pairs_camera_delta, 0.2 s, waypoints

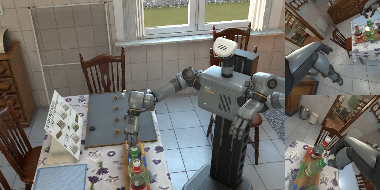R -42 238 1579, 0 89 45, -25 44 -86, 12, tips 16 31 123, 25 59 124, 6 59 124, -14 43 56. L 428 142 1368, 3 85 53, 78 -35 52, 96, tips 17 13 122, 29 -106 123, 6 -107 125, -18 -107 121. Base. Camera 1321, -4 -85 -53

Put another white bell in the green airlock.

R: position x=+1 y=+4 z=+2 rotation rx=+0.1 ry=+0.0 rz=-0.1 grip=-12 thumb thumb_x=+2 thumb_y=+12 thumb_z=-3 index index_x=-1 index_y=-8 index_z=-3 middle middle_x=+0 middle_y=-4 middle_z=-2 ring ring_x=+0 ring_y=+0 ring_z=+0 | L: position x=+0 y=+1 z=+0 | base forward=+0 left=+0 turn_left=+0.0
